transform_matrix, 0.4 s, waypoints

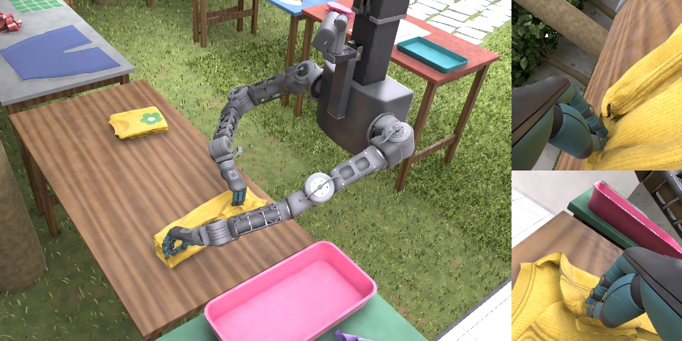R 463 -68 36, 0 15 -99, 3 99 15, 0, tips 16 42 123, 22 52 126, 3 48 126, -13 47 122. L 792 25 27, 43 -12 -89, -43 84 -33, 0, tips 14 -38 124, 22 -50 126, 6 -47 124, -13 -47 122. Base. Camera 1225 1095 1335, -45 -63 -63, -84 54 6
right matrix: -0.999 0.032 0.004 0.463 0.032 0.989 0.145 -0.068 0.001 0.145 -0.989 0.036; gripper: 0.000; thumb: 0.016 0.042 0.123; index: 0.022 0.052 0.126; middle: 0.003 0.048 0.126; ring: -0.013 0.047 0.122
left matrix: -0.790 -0.431 0.435 0.792 -0.527 0.841 -0.124 0.025 -0.312 -0.327 -0.892 0.027; gripper: 0.000; thumb: 0.014 -0.038 0.124; index: 0.022 -0.050 0.126; middle: 0.006 -0.047 0.124; ring: -0.013 -0.047 0.122
base: 0.000 0.000 0.000

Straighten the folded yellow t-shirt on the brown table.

right matrix: -0.999 0.032 0.004 0.463 0.032 0.989 0.145 -0.068 0.000 0.145 -0.989 0.038; gripper: 0.028; thumb: 0.015 0.021 0.124; index: 0.021 0.072 0.126; middle: 0.004 0.071 0.126; ring: -0.013 0.070 0.122
left matrix: -0.791 -0.431 0.435 0.792 -0.527 0.841 -0.124 0.025 -0.313 -0.327 -0.892 0.030; gripper: 0.029; thumb: 0.015 -0.021 0.125; index: 0.022 -0.071 0.126; middle: 0.004 -0.070 0.125; ring: -0.013 -0.070 0.122
